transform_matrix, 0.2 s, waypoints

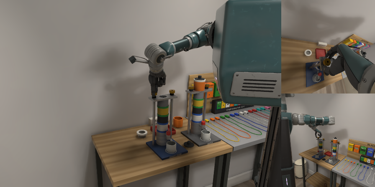R 338 -405 299, 0 1 -100, 7 -100 -1, 32, tips 15 23 124, 24 70 125, 6 70 125, -10 40 66, -21 39 59. Base. Camera 169 578 595, 22 -93 -29, -97 -23 -1
matrix: 0.997 0.073 -0.001 0.338 0.073 -0.997 0.013 -0.405 0.000 -0.013 -1.000 0.299; gripper: 0.032; thumb: 0.015 0.023 0.124; index: 0.024 0.070 0.125; middle: 0.006 0.070 0.125; ring: -0.010 0.040 0.066; little: -0.021 0.039 0.059
base: 0.000 0.000 0.000

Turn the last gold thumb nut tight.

matrix: 0.832 0.554 0.000 0.338 0.554 -0.832 0.009 -0.406 0.004 -0.007 -1.000 0.300; thumb: 0.014 0.023 0.124; middle: 0.006 0.069 0.125; little: -0.022 0.039 0.059
